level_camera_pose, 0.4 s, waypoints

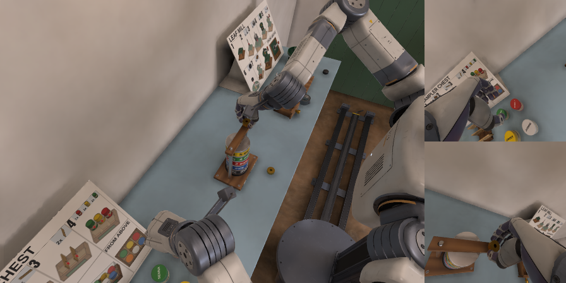R 92 596 540, -1 100 0, -59 0 81, 20, tips 15 30 124, 21 64 125, 4 65 125, -13 61 122, -28 63 109. L -104 590 176, 0 100 0, 84 0 -54, 41, tips 15 -19 124, 21 -74 125, 4 -75 125, -13 -75 122, -28 -77 110. Base. Camera 1657, -3 79 61, 100 3 0
R523649385499600500441500581020t500500500i500500500m500500500r500500500l500500500 L474648294500600500584500446041t500500500i500500500m500500500r500500500l500500500 B500500500

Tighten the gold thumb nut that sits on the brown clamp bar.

R523649386500600500500500600021t501498500i499502500m500501500r500501500l500501500 L474648294500600500584500446040
